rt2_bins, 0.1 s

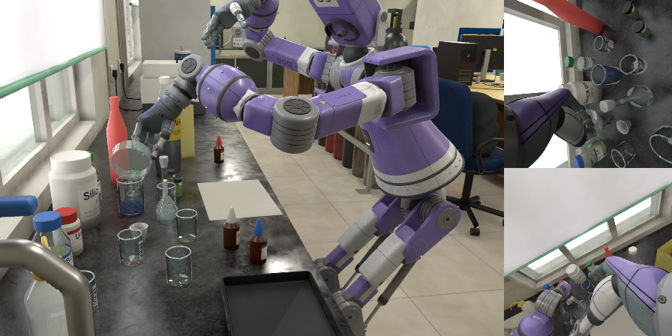R 460 -52 1266, 17 80 -57, 86 -41 -32, 96, tips 15 -12 123, 21 106 124, 4 106 125, -13 107 122. L 658 185 995, 21 66 -72, -77 56 29, 0, tips 18 -41 123, 20 -54 126, 5 -49 123, -13 -48 121. Camera 591 1204 1302, -16 -93 -32, -99 16 2

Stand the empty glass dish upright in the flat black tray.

0 128 128 128 128 128 128 0 128 128 128 128 128 128 128 128 128 128 128 128 122 140 126 117 124 136 255 128 128 128 128 128 128 128 128 128 128 128 128
